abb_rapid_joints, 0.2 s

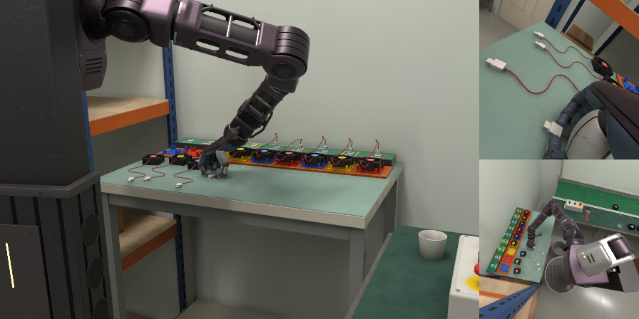R joints 45 71 -86 101 115 -36 -67, 344 -228 -2, -12 8 -99, 32 95 4, 6, tips 14 25 91, 15 50 92, 5 37 62, -8 34 55, -18 33 50. Torso joints 702. Base. Camera -884 -584 379, 94 22 -25, 22 -98 -3
MoveAbsJ [45.4,70.6,-86.0,101.2,114.6,-35.9,-67.1], vmax, fine, tool0;
g_MoveTo 5.9;
Set_thumb [14.2,24.9,90.5];
Set_index [15.1,50.1,92.1];
Set_middle [5.2,36.6,62.0];
Set_ring [-8.3,33.7,55.3];
Set_little [-18.1,32.8,50.3];
Set_torso [701.8];
Set_base [0.0,0.0,0.0];

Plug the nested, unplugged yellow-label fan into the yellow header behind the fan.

MoveAbsJ [45.3,70.4,-86.0,101.0,114.8,-35.8,-67.3], vmax, fine, tool0;
g_MoveTo 4.9;
Set_thumb [14.1,23.3,90.6];
Set_index [16.1,45.1,92.1];
Set_middle [5.1,36.7,61.4];
Set_ring [-8.4,33.6,54.5];
Set_little [-17.9,32.8,50.3];
